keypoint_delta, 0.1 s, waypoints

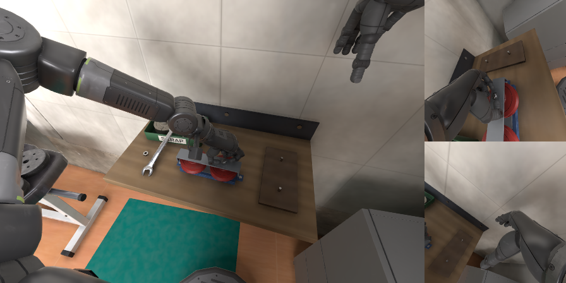R 248 151 342, 0 100 0, 24 0 97, 96, tips 15 -12 123, 21 106 124, 4 106 125, -13 107 122, -28 104 102. L 30 471 347, 0 100 0, -99 0 -16, 15, tips 17 -26 106, 17 -68 108, 6 -44 74, -10 -40 66, -21 -39 60. Base. Head 14 46. Camera 1415, -1 73 68, 100 2 0

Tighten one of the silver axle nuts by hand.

R500499500500500499500501499 L498500500497500494503500506t501501501i500500501m500500499r500500500l500500500 B500500500
